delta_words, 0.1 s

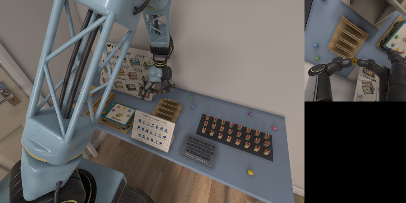R 16 592 625, -3 100 0, -100 -3 -6, 12, tips 0 -21 157, 30 95 175, 0 15 160, -30 95 176. Base. Camera 1540, -3 73 68, 100 4 0

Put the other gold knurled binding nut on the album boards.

R left 60 down 3 away 6 ccw 7 close 11t500514492i500500500m500477486r500500500 B500500500
